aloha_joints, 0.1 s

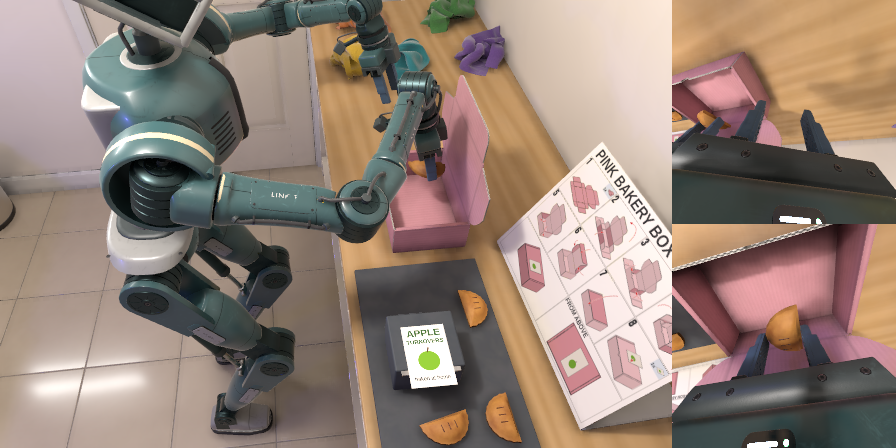R joints 75 7 -72 76 60 -96 63, 539 11 125, 21 0 -98, 0 100 -1, 45. L joints 61 52 -48 111 72 -94 19, 486 224 179, 29 -17 -94, 50 87 0, 50. Torso joints 376. Base. Camera 275 -841 917, 4 67 -74, 100 -10 -3
[1.064, 0.899, -0.844, 1.938, 1.264, -1.649, 0.337, 0.45, 1.312, 0.121, -1.264, 1.319, 1.053, -1.672, 1.096, 0.41, 0.376, 0.000, 0.000, 0.000]

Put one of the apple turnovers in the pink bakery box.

[1.064, 0.899, -0.844, 1.938, 1.264, -1.648, 0.337, 0.45, 1.271, 0.067, -1.292, 1.221, 1.011, -1.600, 1.069, 0.40, 0.376, 0.000, 0.000, 0.000]
